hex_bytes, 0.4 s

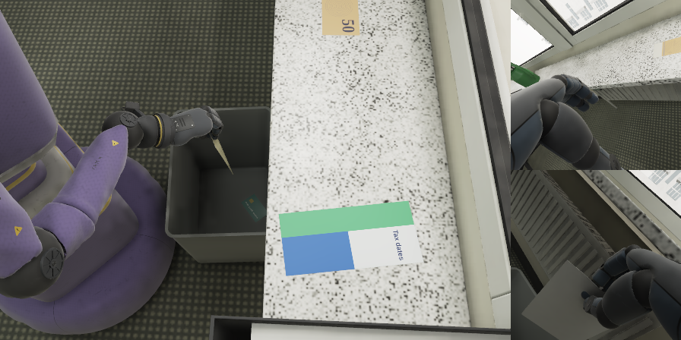R -131 815 457, 31 95 10, 87 -32 37, 0, tips 17 34 104, 26 43 106, 7 43 106. L -201 472 725, 0 100 0, -74 0 -67, 83, tips 17 11 104, 26 -92 107, 7 -92 107. Camera 1417, -4 91 41, 100 4 0

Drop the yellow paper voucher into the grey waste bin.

8CD703BBC9338696F8FFF800800800800800800800800800800800800800800800000800800800800800800800800800
